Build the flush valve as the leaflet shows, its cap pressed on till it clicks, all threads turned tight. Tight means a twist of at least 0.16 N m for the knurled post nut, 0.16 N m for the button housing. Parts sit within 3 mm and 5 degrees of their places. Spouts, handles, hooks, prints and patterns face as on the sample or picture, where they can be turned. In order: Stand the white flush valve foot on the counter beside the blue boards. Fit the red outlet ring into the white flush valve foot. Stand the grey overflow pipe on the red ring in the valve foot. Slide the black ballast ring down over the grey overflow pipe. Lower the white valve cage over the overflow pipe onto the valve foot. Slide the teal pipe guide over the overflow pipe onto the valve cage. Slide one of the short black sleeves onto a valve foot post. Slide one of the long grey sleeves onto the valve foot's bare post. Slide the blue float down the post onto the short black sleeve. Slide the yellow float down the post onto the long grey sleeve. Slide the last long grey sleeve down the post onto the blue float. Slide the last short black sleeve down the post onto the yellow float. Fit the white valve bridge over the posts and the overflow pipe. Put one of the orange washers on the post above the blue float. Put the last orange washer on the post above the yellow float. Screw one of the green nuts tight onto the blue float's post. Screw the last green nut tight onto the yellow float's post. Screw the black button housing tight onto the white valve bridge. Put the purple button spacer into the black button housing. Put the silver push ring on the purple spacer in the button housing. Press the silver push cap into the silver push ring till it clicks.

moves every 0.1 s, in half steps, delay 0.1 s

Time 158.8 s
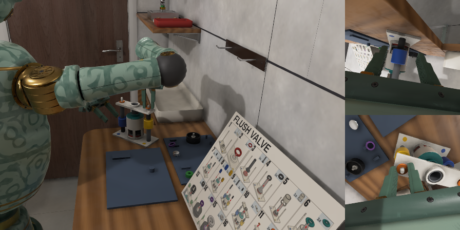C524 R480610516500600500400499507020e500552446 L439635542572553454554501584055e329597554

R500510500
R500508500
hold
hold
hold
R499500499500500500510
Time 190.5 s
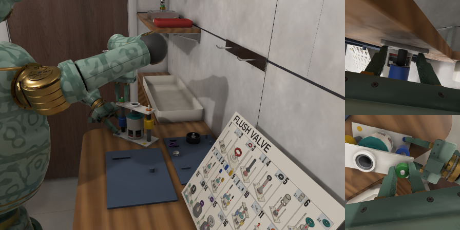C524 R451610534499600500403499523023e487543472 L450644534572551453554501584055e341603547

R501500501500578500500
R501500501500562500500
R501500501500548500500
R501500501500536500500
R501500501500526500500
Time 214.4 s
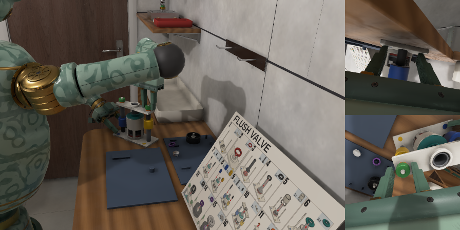C524 R480610516500600501408499540033e499548446 L451644534573551453554501584055e341602547

R501502501499392499500
R500502503499392501500
R500502500499392501500
R500500500500394500500
R501500501500394500500e503516497
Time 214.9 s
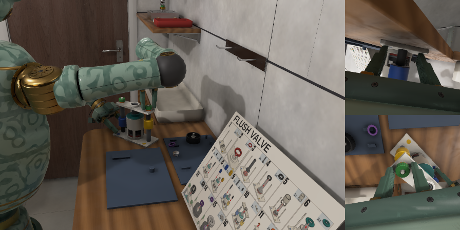C524 R480610516499600500412500452033e500553446 L451644534573551453554501584055e341602547

R501502501500392500500
R501502501500392500500
R501502501500394500500
R501500501500394500500
R501500501500392500500
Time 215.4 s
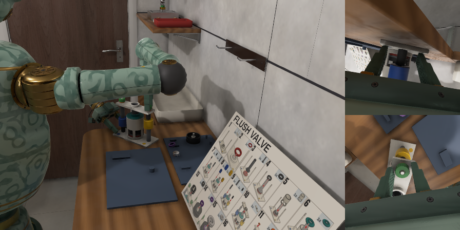C524 R480610515500600501504501400033e501560446 L451644534573551453554501584055e341602547

R500502503500392500500
R500502503500392500500
R500500500500392500500
R500500500500396500500e500512500
R501502501500414500500
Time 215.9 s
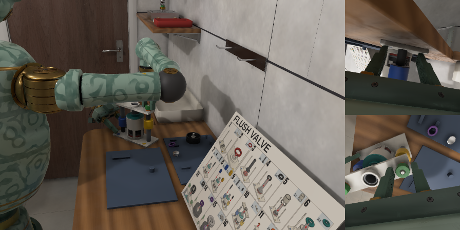C524 R480610515500600501587501451033e501565447 L451644534573550453554501584055e341602547

R501502501500436500480
R501502501500462500500
R501500501
R501500501500518500500
R501500501500548500500
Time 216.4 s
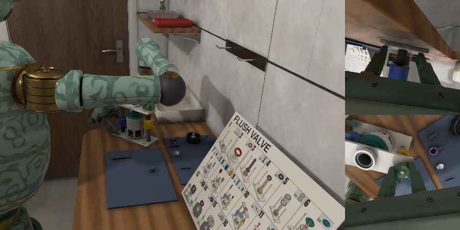C524 R480610515500600501600500490025e501566447 L451644534573551453554501584055e341602547

R501500501500574500500
R501500501500590500500
R501500501500598500500
R501500501500600500500
R501500501500600500500
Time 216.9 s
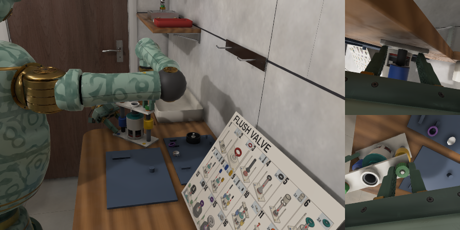C524 R480610515500600501570501429025e501563447 L451644534573551453554501584055e341602547

R501500501500600500500
R501500501500600500500
R501500501500600500500
R501500501500600500500
R501500501500600500500
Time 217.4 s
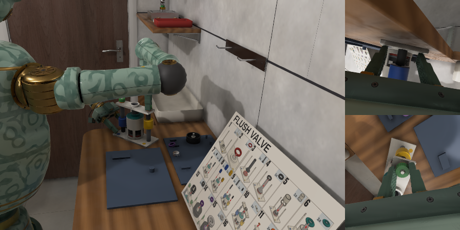C524 R480610516500600501483500401025e501558446 L451644534573550453554501584055e341602547

R501500501500600500500
R501500501500600500500
R501500501500600500500
R501500501500600500500
R501500501500600500500e497476500
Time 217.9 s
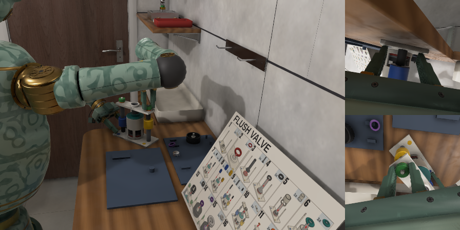C524 R480610516499600501410500456025e500553446 L451644534573551453554501584055e341602547

R501500501500600500500
R501500501500600500500
R500500500500600500500
R500500500500600500500
R501500501500600500500
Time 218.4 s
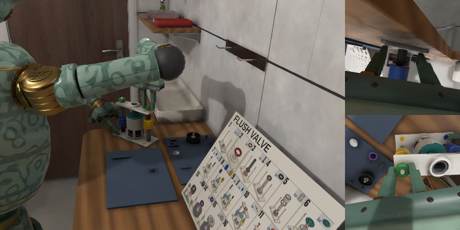C524 R480610516499600501417499555025e499546446 L451644534573550453554501584055e341603547

R501500501500600500500
R501500501500600500500
R501500501500600500500e490470504
R501500501500598500500
R501500501500582500500
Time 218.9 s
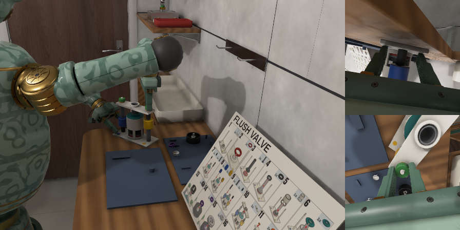C524 R480610516499600501496499600025e497539447 L451644534573551453554501584055e341603547

R501500501500560500500
R501500501500532500500
R501500501500510500500
R501500501500502500500
hold
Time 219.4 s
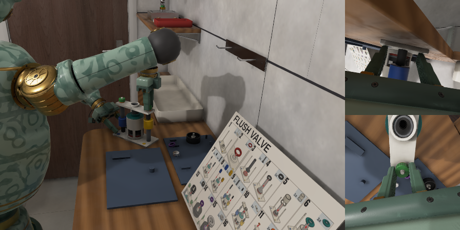C524 R480610516499600501533499594025e496537447 L451644534573550453554501584055e341603547

R501500501500500500510
R501500501500496500508
R501500501500490500500
R501502501500472500500
R501502501500450500500
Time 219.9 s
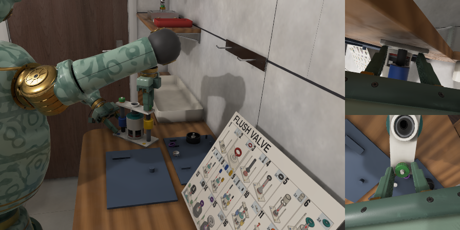C524 R480610516500600501523499597033e496538447 L451644534573551453554501584055e341603547

R500502500500424500500
R500502500500406500500
R501500501500398500500
R503500503500396500500
R501502501499396499500
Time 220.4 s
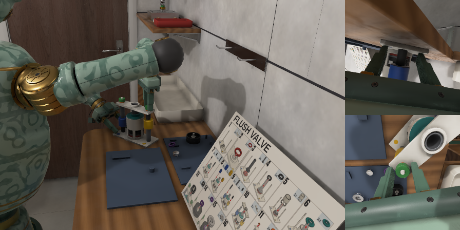C524 R480610516499600501442499581033e498544446 L451644534573551453554501584055e341603547

R501502501499396499500
R501500501499396501500
R501500501499396501500
R500502500500396500500
R501502501500396500500
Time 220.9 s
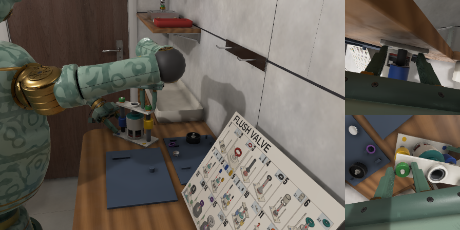C524 R480610516499600501400500496033e500551446 L451644534573550453554501584055e341603547

R501502501500396500500e503514497
R501502501500396500500
R501500501500396500500
R501500501500396500500
R501502501500396500500
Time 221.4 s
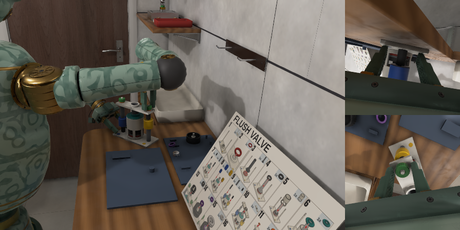C524 R480610516499600501448500415033e501556446 L451644534573550453554501584055e341602547

R501502501500394500500
R501500501500394500500
R501500501500396500500
R500502500500396500500
R500502500500396500500
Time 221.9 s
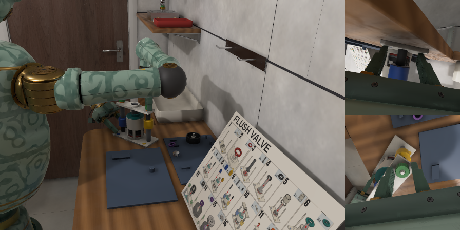C524 R480610515499600501534501406033e501560446 L451644534573551453554501584055e341602547

R501500501500396500500
R500500503500400500500
R500502503500416500500
R501502501500436500480
R503502500500462500500
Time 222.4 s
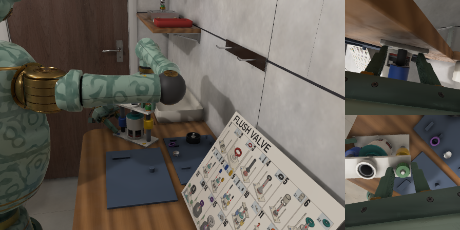C524 R480610516500600501596500471024e501566447 L451644534573550453554501584055e341602547

R501502501500488500500
R501502501500520500500
R501502501500548500500
R501502501500574500500
R501502501500592500500
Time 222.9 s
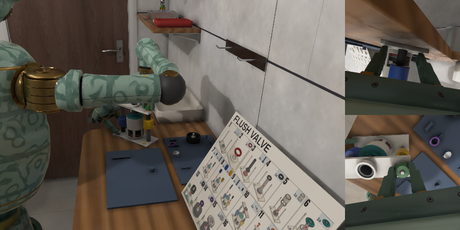C524 R480610516500600501589501454024e501566447 L451644534573551453554501584055e341602547

R501502501500600500500e502476496
R501502501500602500500
R501502501500602500500
R501502501500602500500
R501502501500602500500
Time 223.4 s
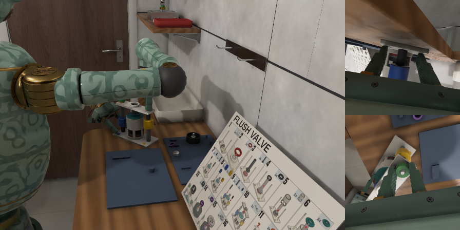C524 R480610516500600501515501401024e501560446 L451644534573550453554501584055e341603547

R501502501500602500500
R501502501500602500500
R501502501500602500500
R501502501500604500500
R501502501500604500500
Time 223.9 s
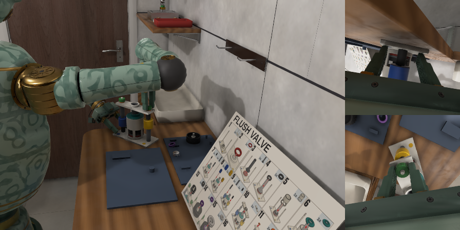C524 R480610516500600501427500432024e500555446 L451644534573551453554501584055e341603547

R501502501500602500500e497474497
R501502501500602500500
R501502501500602500500
R501502501500602500500
R501502501500602500500
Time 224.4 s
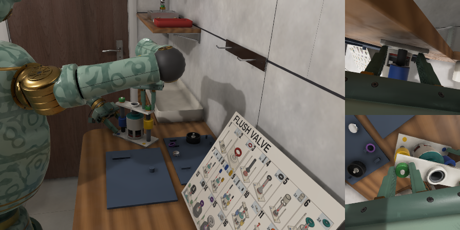C524 R480610516499600501405499531024e499548446 L451644534573551453554501584055e341603547

R501502501500600500500
R501502501500590500500
R501502501500576500500
R501502501500558500500
R501502501500546500500
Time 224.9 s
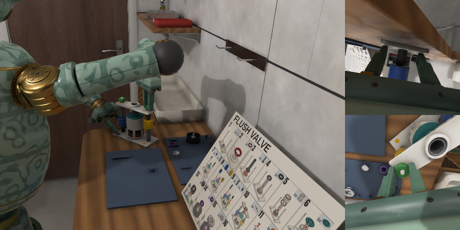C524 R480610516500600501450499586024e498544446 L451644534573551453554501584055e341603547

R501502501500534500500
R501502501500524500500
R501502501500512500500
hold
R501502501500502500500
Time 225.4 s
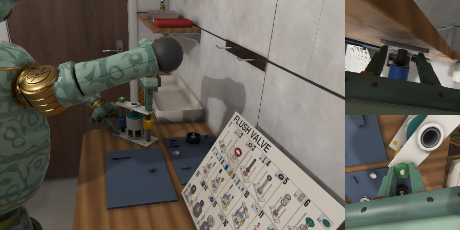C524 R480610516500600501470499595024e498543447 L451644534573551453554501584055e341603547

hold
R501502501500502500510
R501502501500502500509
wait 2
R501498501
R501490501
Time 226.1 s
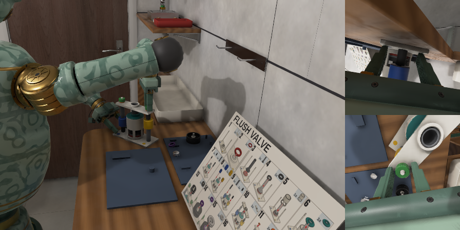C524 R480610516500600501471499596033e498543447 L451644534573551453554501584055e341603547

R503480500500498500500
R507474502500494500500
R517472503500488500500
R535482505500474500500
R552496506499462501539
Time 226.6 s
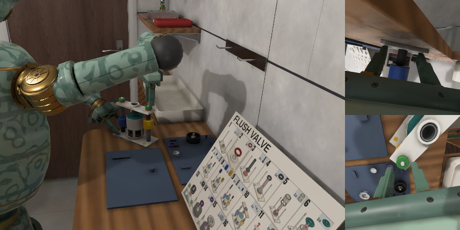C524 R483604516500600501461499592033e498541445 L450644534573551453554501584055e341603547

R565516504499452501500
R571532505500446500500
R572546506501444499500
R573554507501444499500
R573560507500444500500e504538510
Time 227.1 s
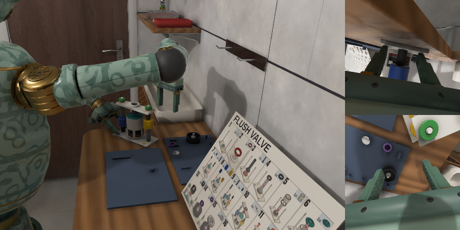C524 R502613517499600501422499562072e500551445 L451644534573551453554501584055e341603547

R572562506499442499500e501536513
R572560506500442497500e500536517
R572558506501446499500
R561554506501454499500
R547548505501464499500
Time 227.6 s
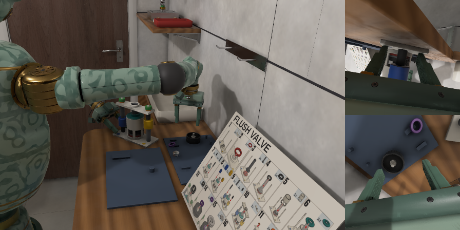C524 R521629518499600500401499516072e500561450 L451644534573551453554501584055e341602547

R530532505501476499500
R515520505501488499500
hold
R501504501500498500500
hold
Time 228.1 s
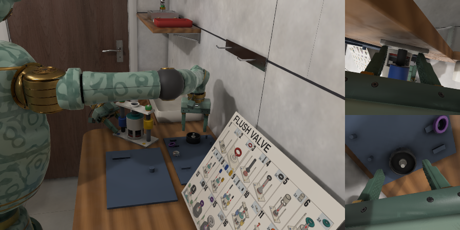C524 R525633518499600501400499505072e499565452 L451644534573551453554501584055e341602547

hold
R501512501
R501524501
R501538501
R500544503
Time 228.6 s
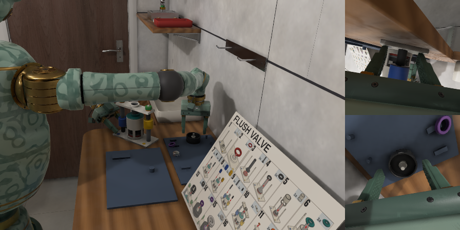C524 R525638518499600501400499504072e499567453 L451644534573551453554501584055e341602547

R500536503
R501522501499500499476
R501510501
hold
hold
R501504501
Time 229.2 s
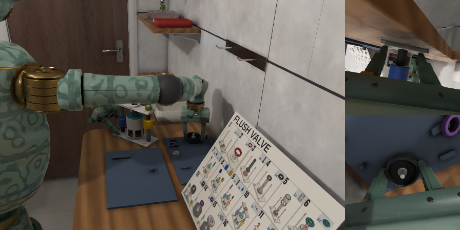C524 R525643519500600501400500504057e498569454 L451644534573551453554501584055e341602547

R501496501
R500488500
R497476500500494500500
R491466503501484501500
R479458504500466500500
R467456503500448500500
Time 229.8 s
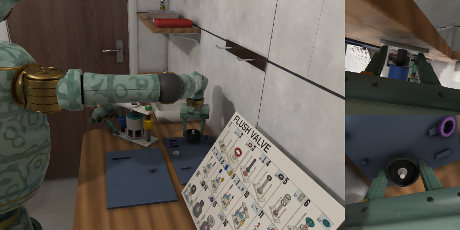C524 R523637519500600501400500495057e499566452 L451644534573551453554501584055e341602547

R460452505499436501500e504476490
R456452506499430501500
R456452506499426501500
R456450506499426501500
R455450507500426500500
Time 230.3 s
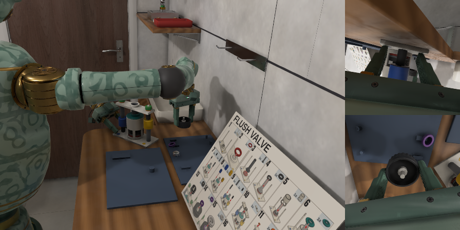C524 R513625520500600501419500442057e500562449 L451644534573550453554501584055e341603547

R455450507500426500500
R455452505499426501500
R456454506499426501500
R455456507499428501500
R455460507500428500500e496480510
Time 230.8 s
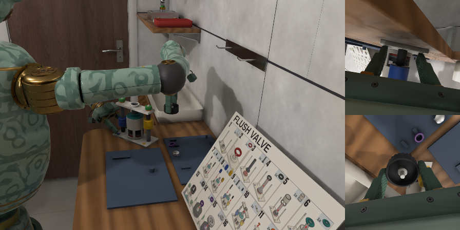C524 R499610521500600501483501401057e500558449 L451644534572551453554501584055e341603547

R456464506500426500500e496482510
R455470505499426501500e495492513
R455480505499426501500
R456488506500426500500
R456496506500428500500
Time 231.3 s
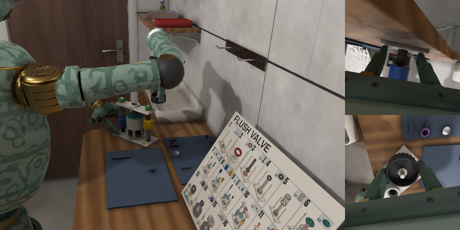C524 R488602522500600501545501411057e499556452 L451644534572551453554501584055e341602547

R456500506499428501500
R456504506499426501500
R456506506500426500500
R456510506500428500500
R456514506500430503500
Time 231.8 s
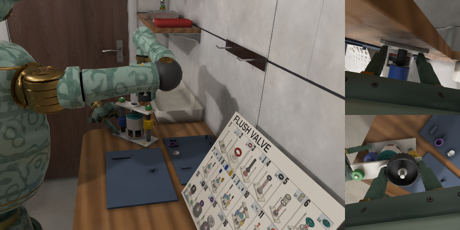C524 R475602524500600500592500461057e498559456 L451644534573550453554501584055e341602547

R463516505500440503500
R473514504500454500500
R484512504500470500500
R491508503500484500500
R496504501500494500500
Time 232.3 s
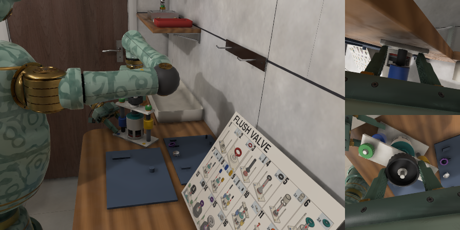C524 R466605525500600501600500510057e496564460 L451644534573551453554501584055e341602547

R500502500500498500500
R501500501
hold
hold
R501504501
R503508500
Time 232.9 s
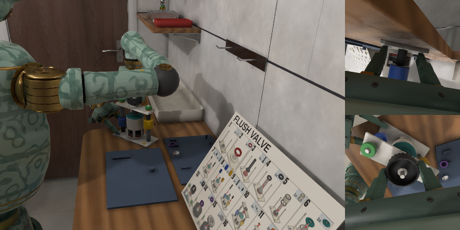C524 R466606525500600501599500513057e496565461 L451644534573551453554501584055e341602547

R503510500
R501510501
R501508501
R501508501
R501506501
